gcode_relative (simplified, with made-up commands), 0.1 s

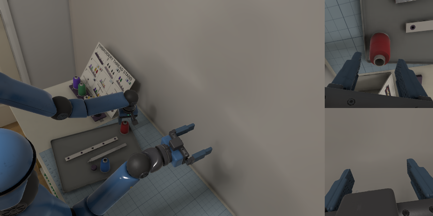R 614 -309 519, 98 -17 9, -17 -99 0, 94. L 654 149 105, 6 16 -99, -92 38 0, 59. Base. Camera 111 -554 1198, 52 45 -73, 77 -62 17

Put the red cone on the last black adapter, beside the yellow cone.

T2 G91 G1 X-0.2 Y0.2 Z-3.7
